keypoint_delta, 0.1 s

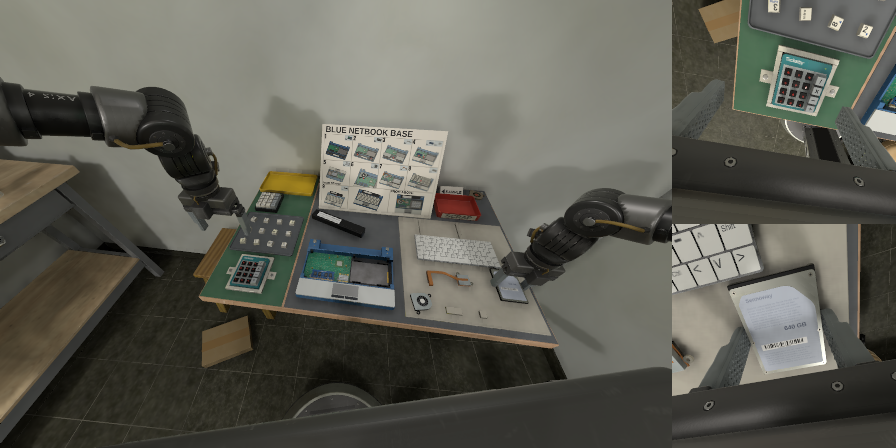R 496 590 302, 0 100 0, 99 0 -14, 70. L -291 442 387, 0 100 0, 99 0 -13, 110. Base. Camera 608, 0 74 67, 100 0 0

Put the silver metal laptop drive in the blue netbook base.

R500500500511500498490500501 L500500500 B500500500
